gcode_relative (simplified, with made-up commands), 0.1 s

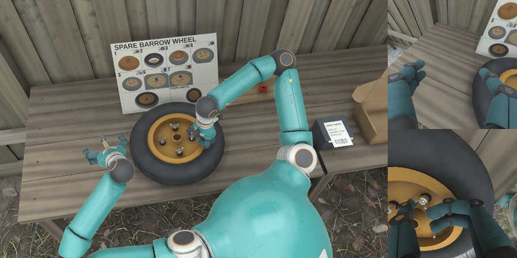R 385 -80 86, 0 1 -100, -100 -8 -1, 38, tips 0 -76 144, 12 -21 97, -12 -22 98. L 544 230 199, 81 -11 -58, -14 -99 -1, 105, tips 0 62 145, 12 -60 147, -12 -60 147. Base. Camera -115 394 1246, 42 -36 -84, -64 -77 1

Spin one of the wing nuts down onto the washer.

T1 G91 G1 X-8.3 Y-4.7 Z-0.4 A0.0 B0.0 C0.0 S38.3
